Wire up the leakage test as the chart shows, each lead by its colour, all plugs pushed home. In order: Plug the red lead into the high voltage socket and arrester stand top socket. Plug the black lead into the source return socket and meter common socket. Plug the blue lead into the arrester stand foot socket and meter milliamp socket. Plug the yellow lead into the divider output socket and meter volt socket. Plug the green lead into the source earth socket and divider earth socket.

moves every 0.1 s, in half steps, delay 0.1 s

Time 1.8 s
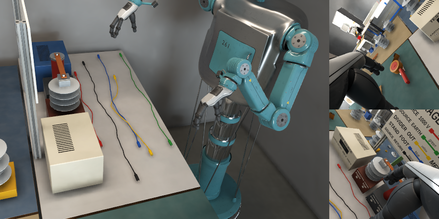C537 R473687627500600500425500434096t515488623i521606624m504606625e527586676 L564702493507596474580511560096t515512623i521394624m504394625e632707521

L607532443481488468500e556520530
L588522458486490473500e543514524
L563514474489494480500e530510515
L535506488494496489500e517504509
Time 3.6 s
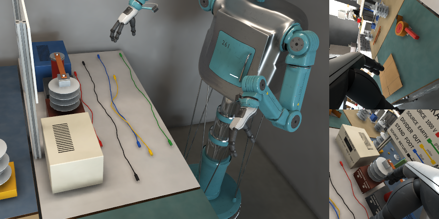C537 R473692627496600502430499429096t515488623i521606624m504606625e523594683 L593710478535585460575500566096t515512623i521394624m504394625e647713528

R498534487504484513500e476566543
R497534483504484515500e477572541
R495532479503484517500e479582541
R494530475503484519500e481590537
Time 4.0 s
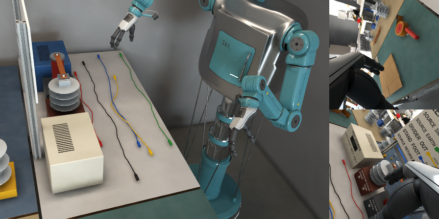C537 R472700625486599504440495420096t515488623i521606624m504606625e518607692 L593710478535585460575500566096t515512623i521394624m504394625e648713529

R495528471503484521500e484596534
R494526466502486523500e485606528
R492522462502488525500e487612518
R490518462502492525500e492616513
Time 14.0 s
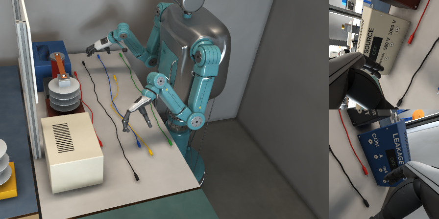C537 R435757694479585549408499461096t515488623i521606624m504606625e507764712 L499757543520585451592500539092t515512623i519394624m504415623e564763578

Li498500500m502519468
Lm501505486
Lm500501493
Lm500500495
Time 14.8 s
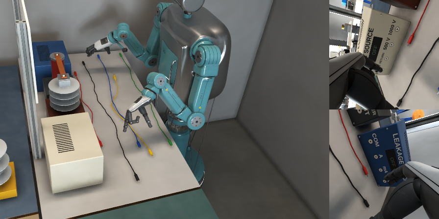C537 R435757694479585549408499461096t515488623i521606624m504601625e507764712 L499757543520585451592500539072t515512623i516394624m506456574e564763578

Rm502458456
Ri498500500m502481468
Rm501495486
Rm500499493
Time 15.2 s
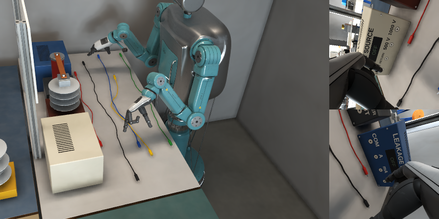C537 R435757694479585549408499461071t515488623i516604624m506544582e507764712 L499757543520585451592500539072t515512623i516394624m506456574e564763578

Ri500499500m500500495
R492504499500492500500t500506501i499494501m500500497e494498515 L491504501500508500500t500494501i500506501
R478510495500482500500t500511501i499489501e485494539 L475510502500520500500t500489501i500511501
R464520493500474500500t500512501i500485498e482492547 L456518505500528500500t500489501i500512501
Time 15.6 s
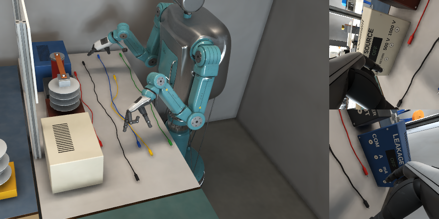C537 R434757694478585548409499459069t515489623i516603624m506544575e507764713 L498757543519585451593500537070t515511623i516396624m506456574e564763578

R451526492500472500500t500511499i500486493e484492537 L440524509500530500500t500489500i499512495
R439534489500472500500t500511494i500487486 L424530509500530500500t500489494i499513487
R428540485500472500500t500513486i501489485 L411536510500530500500t500488486i501513483
R425548483500470500500t500511484i501490490 L408544511500530500500t500489483i501510487
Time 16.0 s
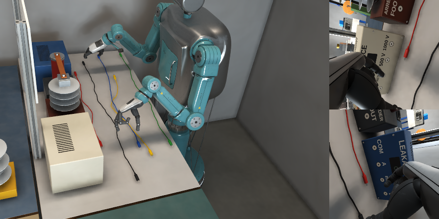C537 R424762692469585544418500443044t516505623i515583618m506544574e503763721 L486762545509585448599500517045t515496624i515415620m506456574e562762576

R426552484500470500500t500509488i501490496 L409548509501532503500t501491487i502510494
R438552487497470501500t501510494i501494499 L422552506501532503500t501489494i501509499
R451552488497470501500t500505499i500499499 L436554501501530503500t501490498i501505500
R465548490499472502500t500506498i501493497m500500498 L455550498501530503500t500497499i500501499
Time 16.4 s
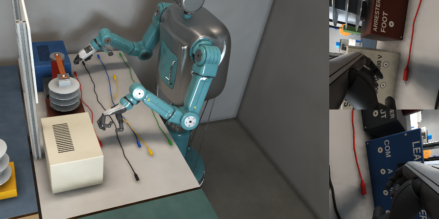C537 R409773689462585536432501427024t516518607i517571608m506544574e497760725 L467772547498585447600499495025t516482607i517428608m506456574e556761573

R477542492500472500500t500500499i500498500m500500499 L471546496499532502500t500492498i501507497m500500497
R489530495500478500500t501502500m500500501 L486534496500524500500t500500499i500501500m500500499
Rt501502500m500500501 Lt501499500m500500501
Rt501506499i501494498m500500499 L497502501t500497500i500504500m500500501
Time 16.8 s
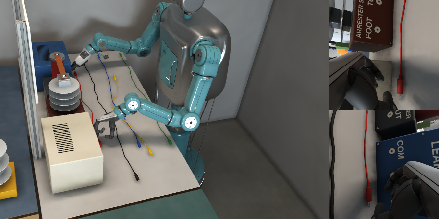C537 R403781687456585529447501415019t516522606i517568607m506543574e495758730 L460781546487585448597499475014t517474605i518434606m506456573e557759569

Rt500501500i500501500m500501500 Lt500500501i500499501m500500501
Rm500500501 L500500500i500498501
R496512500499496502500t500496500i499506501m500500501 L500512496499502502500t500504501i499495501
R489532500499490502500t500497500 L496532490t500503500
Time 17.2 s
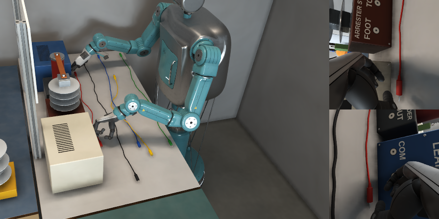C537 R403782687455585528448501415016t517525606i517568607m506544574e495758730 L459781546487585449597500474015t517474606i517432608m506457574e557759569

R489544500 L494544489500502500500
R492542499500496500500 L496542494i500499500
R500530500500506500500 L503530499500490500500
R506512502500520500500 L509514504499474502500
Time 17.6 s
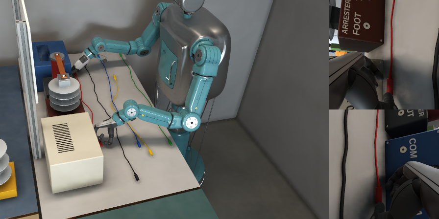C537 R401789687453585526452500412020t517523606i517571608m506544574e495758731 L458789545486585449596500473019t517477606i517429608m506457574e558759569

R510502502500532500500 L512504507500464500500
R512500503500534500500 L510500507500462500500e485510539
R512500503500534500500 L508500506500460500500e484502517
R510500502500534500500 L508500506500460500500e483496499
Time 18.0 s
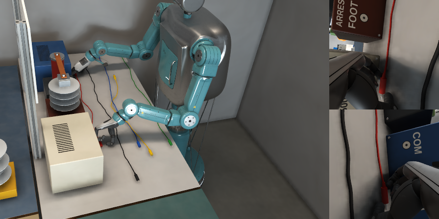C537 R403791687459585534436500423020t517523606i517572608m506544574e499761724 L461791545497585447600500495019t517477606i517429608m506457574e556762577

R508500501500534500500e510508467 L507500505500460500500e481494494
R506500500500532500500e500502480 L505502504500462500500e475492492
R506502500500532500500e495500487 L503502503500472500500e479494493
R506504500502534501500e491498485
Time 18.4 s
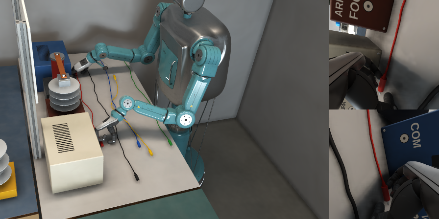C537 R405791688469585542419500441020t517523606i517572608m506544574e501762717 L463791547512585449597501524019t517477606i517429608m506457574e552761577

R504504500502524501500 L502502501
R502504501500512500500
hold
hold
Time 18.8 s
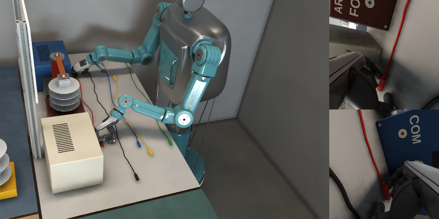C537 R406791688476585547410499456020t517523606i517572607m506544574e500762714 L463791547515585449596501529019t517477606i517429608m506457574e551760576

R501502498t500501500i500498500e493498512 Lt500499500i500502500
R501500498t501505500i501495500e490496518 L499500502t501495500i501505500
R499500497 L497500501
R496500498i501495500 L496500500i500505500
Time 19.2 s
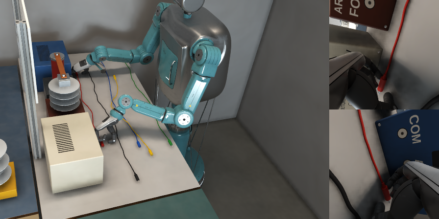C537 R407791688476585547410499456018t517524606i517570607m506544574e499762716 L463791547515585449596501529017t517476606i517430608m506457574e551761576

R496500498i500496500 L494500498500498500500t500498500i500505500
R496500498i500496500 Li501505500
R494500498t500502500i500496500 L496500498t500499500i501505500
Rt500503500i500496500 L496500498t500498500i501505500
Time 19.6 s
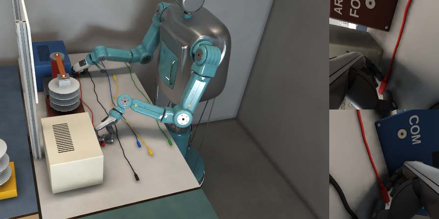C537 R406791688476585547410499456011t517528606i518565607m506543574e498762716 L462791547515585450595501530010t518471606i518436608m506457574e550760576

Rt500504500i500496500 Lt500497500i500505500
Ri500496500 Lt500496500i500505500
Rt500503500i500496500 Lt500496500i500505500
Rt500503500i500496500 Lt500496500i501505500
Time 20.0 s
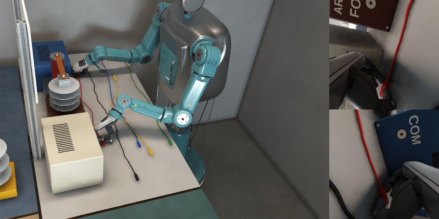C537 R405791688476585547410499456006t517531606i518561607m506543574e497761715 L462791547515585450595501530005t518469606i518441608m506457574e549760576

Rt500503500i500495500 Lt500500499i500501499
Rt500499500i500499500 Lt501498498i501503498m500500498
Rt501502498i501498498m500500498 Lt501495496i501506496m500500497
Rt501505497i501495497m500500497 Lt501496498i501504498m500500497
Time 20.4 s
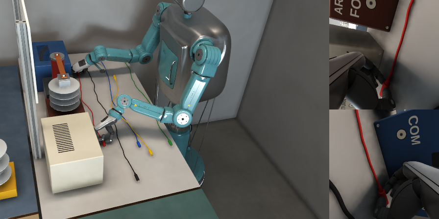C537 R405791688476585547410499456002t517533607i518558608m506543574e497761715 L462791547515585450595501530003t517468607i518443608m506457574e549760576

R504492502t501506497m500500497 L500496500t500499499i500502499m500500497
R509476504500498500500m500500497 L502492501m500500497
R518456503500488500500t500503499i500497499m500500497 L506486500500512500500m500500497
R526444500501474498500t500502499m500500497 L508482501501526498500m500500497
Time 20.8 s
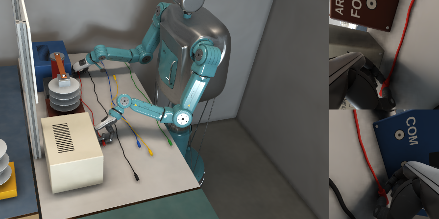C537 R406789688476585547410499455002t518534606i519558607m506544571e498762716 L462790547515585450595501530002t518467606i518443608m506456570e549760576

R536436487501466498500m500500497 L510478502501534498500
R545436467499464497500t500503498m500500497 L509478504501536498500m500500497
R548444444499464497500t501504498i501496498m500500497 L511474505502538501500m500499498
R548456427501462498500t500505498i501495498m500500497 L513470505502538501500
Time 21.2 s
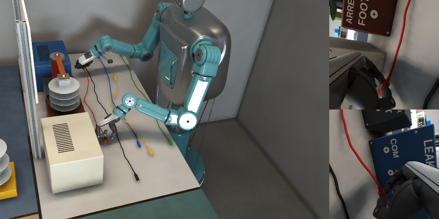C537 R413776685467585541422500437002t518534606i518558607m506544567e498761723 L464786547505585448600499508002t518467606i518443608m506456567e555759570

R547470414501462498500t500506497i501494497 L513468505503536499500t500498499i501503499m500499499
R543480409499464497500m500501498 L513464505503536499500i501503498m500500498
R542486407499464497500t501505498i501495498 L515460506503536499500
R540488406499462497500t501504498i501496498 L517460507503538499500t500498498i501504498m500500499
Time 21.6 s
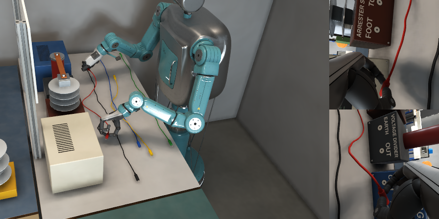C537 R422769670459585532440501420002t517534606i518557607m506544564e496761720 L465780548492586449599499484002t518467606i519443608m506455565e562756560

R540490406499462497500t500502499i500497499 L514458508501538498500t500497498
R540490406499464497500i500497499m500500501 L511458509501536498500i501505497m500499499
R540490406498464499500 L507458509503536499500t500496498i500506497
R540490406498462499500e465484474 L503462508503536499500
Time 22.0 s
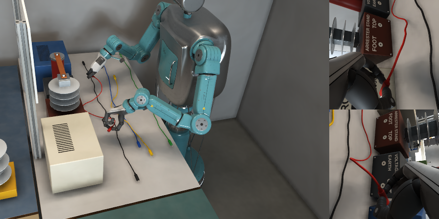C537 R431767647453586518466502406002t518534606i518557608m506545563e493760713 L468770551478586454589499455002t518466606i519443608m506455563e566749550

R540488406497462497500e456478477 L491470505503536499500t500494497i501508497
R539490408499462497500t501503498e450474474 L478480500503538499500
R538490405499462497500t501504498i501496498e445466470 L472490495503538499500i501507497
R533492406499464497500m500500499e445462466 L472496490503536499500i501508496
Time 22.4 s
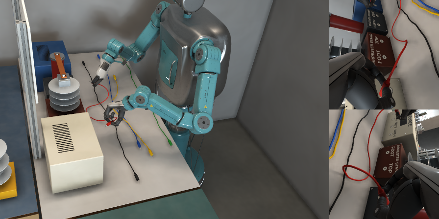C537 R439764626450587504493501400002t517534606i518557608m506545564e484756706 L466764552467587463574499433002t518466607i519443608m506455563e565742543

R524492408497464497500t500505497i501495497e443454465 L473500491503536499500t500493496
R513496414497462497500t501506497i501494497e442448467 L478504491503538499500
R494500428499462497500e450450470 L480504491502538501500
R478504445499462497500 L483504495502536501500
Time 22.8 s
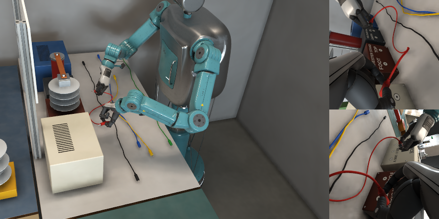C537 R445763606452587491520501402002t518534606i519557608m506545563e472746698 L460763551459588474553500415002t518466607i518443608m506455563e559738540

R469504461496474498500 L484502496500526500500
R468504478496488498500 L489502495t500495497i501506497
R478504491 L493502497t500497498i501504498
R491502496500500500500t500505497i501495497m500501499 Lm500501501
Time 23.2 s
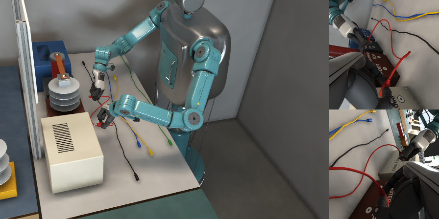C537 R440764597455588482538500407002t518534606i519557608m506545563e467740693 L457764550455588482537500407002t518466607i518443608m506455563e553736540

Rt500502499i500497499 Lm500501502
Rm500500501
hold
Rm500499502
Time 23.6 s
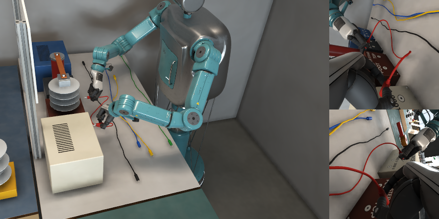C537 R439764596456588482538500407003t518534606i518557608m506545563e467739693 L457764550455588482537500407002t518466607i519443608m506456564e553736540

R498508499 L500508500
R494536498 L498536499501502498500
R492560494501500498500 L494560500
R492566494501498498500 L492564499
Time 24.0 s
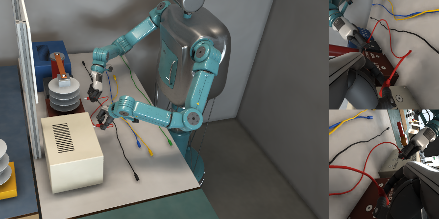C537 R438765596455588482538500407002t518534606i518557608m506544564e467740693 L457766550455588482537500407002t518466607i519443608m506456564e553737541

R493554497 L494552500500502500500
R494536498 L498536499
R496522498 L497522501
R496510498 L496510498
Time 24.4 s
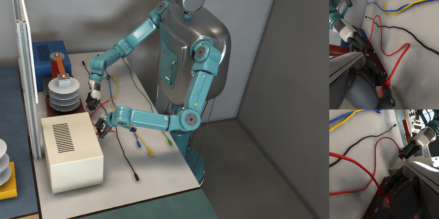C537 R436778595456588482539500408002t518534606i518557608m506544564e470742692 L455778549456588484535500406002t518466607i519443608m506456564e552740544

R494504498 L494504498
R493500495 L492500499
R494502493 L492500499
R493502495 L492500499
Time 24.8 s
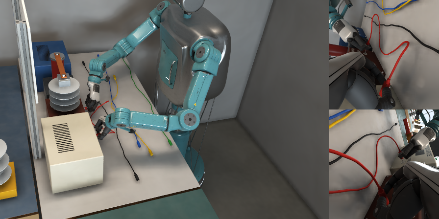C537 R435780595456588482539500408002t518534606i518557608m506544564e470742691 L454780549455588483535500406002t518466607i519443608m506456564e550741544

R494500498 L494502500
R492498499 L494500498
R492498499 L494498498
L494498498
